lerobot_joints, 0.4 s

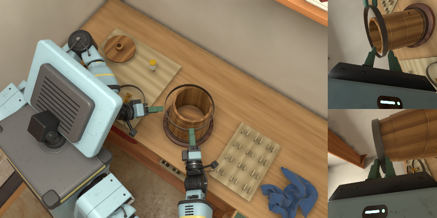R joints 81 89 -86 128 49 17 -63, 441 -262 1135, 67 74 0, 0 0 -100, 18. L joints 113 8 -91 125 35 -88 -15, 406 -103 1164, 79 -40 -47, -25 50 -83, 34. Torso joints 491. Base. Camera 108 -437 2292, 26 26 -93, 71 -70 0
{"right_j1.pos": 81.0, "right_j2.pos": 89.4, "right_j3.pos": -86.4, "right_j4.pos": 128.0, "right_j5.pos": 49.3, "right_j6.pos": 16.7, "right_j7.pos": -62.8, "right_grip.pos": 16, "left_j1.pos": 112.6, "left_j2.pos": 7.6, "left_j3.pos": -90.8, "left_j4.pos": 125.4, "left_j5.pos": 35.2, "left_j6.pos": -88.3, "left_j7.pos": -15.1, "left_grip.pos": 31, "t1.pos": 490.8, "forward.pos": 0.0, "left.pos": 0.0, "turn_left.pos": 0.0}

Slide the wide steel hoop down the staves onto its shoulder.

{"right_j1.pos": 80.9, "right_j2.pos": 89.4, "right_j3.pos": -86.4, "right_j4.pos": 127.9, "right_j5.pos": 49.7, "right_j6.pos": 17.0, "right_j7.pos": -63.2, "right_grip.pos": 0, "left_j1.pos": 102.8, "left_j2.pos": 2.7, "left_j3.pos": -105.0, "left_j4.pos": 129.7, "left_j5.pos": -4.4, "left_j6.pos": -100.1, "left_j7.pos": 8.9, "left_grip.pos": 31, "t1.pos": 490.9, "forward.pos": 0.0, "left.pos": 0.1, "turn_left.pos": 0.0}
